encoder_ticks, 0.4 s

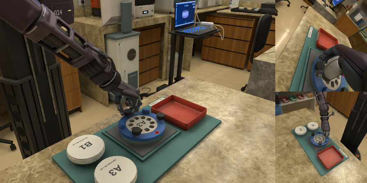R joints 96 49 -140 110 30 -16 60, 444 -153 65, -1 -1 -100, 69 73 -1, 16, tips 10 25 104, 20 53 104, 5 55 105, -9 35 47, -18 35 43. Torso joints 780. Base. Camera 699 -678 427, -34 82 -45, 92 39 0
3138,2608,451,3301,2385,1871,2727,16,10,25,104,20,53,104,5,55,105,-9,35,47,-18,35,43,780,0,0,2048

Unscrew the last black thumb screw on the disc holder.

3142,2606,446,3296,2391,1876,2724,2,10,34,100,19,49,103,5,49,103,-9,36,47,-18,34,43,780,0,0,2048
